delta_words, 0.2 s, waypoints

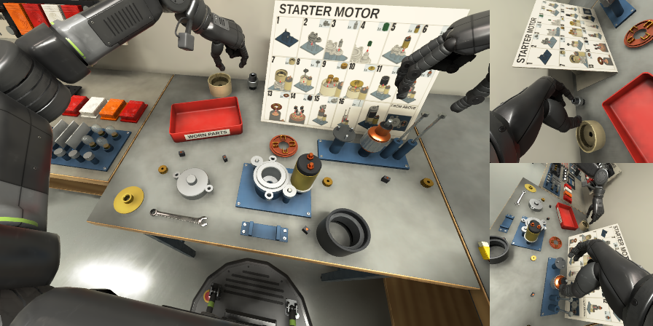R 295 210 259, 0 100 0, -86 0 51, 62, tips 15 8 124, 23 85 125, 6 86 125, -10 40 66, -21 39 59. L -46 313 539, 0 95 30, -99 4 -14, 24, tips 15 -19 125, 15 -74 125, 6 -43 75, -10 -41 66, -21 -39 60. Base. Camera 1267, -2 84 54, 100 3 0

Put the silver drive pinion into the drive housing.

R right 30 up 11 away 4 cw 9t500500500i500500500m499500500r500500500l501500499 L right 32 down 22 away 36 tipaway 4 cw 4 tipleft 1 open 1t500500500i500500500m500500499r500500500l500500500 B500500500
